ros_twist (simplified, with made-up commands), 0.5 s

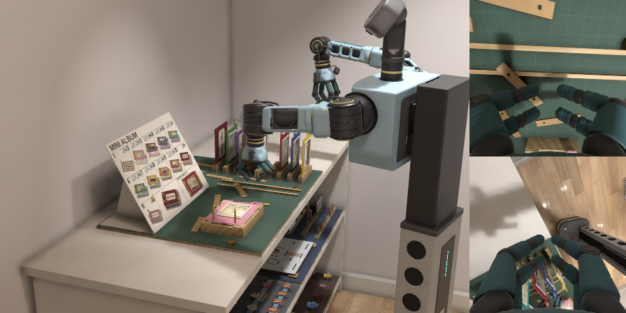R 498 -431 1071, -20 3 -98, -97 15 20, 9, tips 19 -12 131, 19 13 131, -19 13 131, -19 -13 131. L 523 10 872, 1 1 -100, -95 -32 -1, 21, tips 19 19 109, 19 -18 109, -19 -18 109, -19 18 109. Base. Camera -715 1720 1669, 58 -75 -32, -79 -61 0

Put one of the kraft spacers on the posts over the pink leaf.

right_twist: {linear: {x: 0.005, y: 0.000, z: -0.003}, angular: {x: 0.00, y: 0.00, z: 0.00}}
right_gripper: {position: 0.009}
right_thumb: {thumb_x: 0.000, thumb_y: 0.000, thumb_z: 0.000}
right_index: {index_x: 0.000, index_y: 0.000, index_z: 0.000}
right_middle: {middle_x: 0.000, middle_y: 0.000, middle_z: 0.000}
right_ring: {ring_x: 0.000, ring_y: 0.000, ring_z: 0.000}
left_twist: {linear: {x: 0.004, y: 0.000, z: -0.002}, angular: {x: 0.00, y: 0.00, z: 0.00}}
left_gripper: {position: 0.021}
left_thumb: {thumb_x: 0.000, thumb_y: 0.000, thumb_z: 0.000}
left_index: {index_x: 0.000, index_y: 0.000, index_z: 0.000}
left_middle: {middle_x: 0.000, middle_y: 0.000, middle_z: 0.000}
left_ring: {ring_x: 0.000, ring_y: 0.000, ring_z: 0.000}
cmd_vel: {linear: {x: 0.107, y: -0.021}, angular: {z: 0.401}}
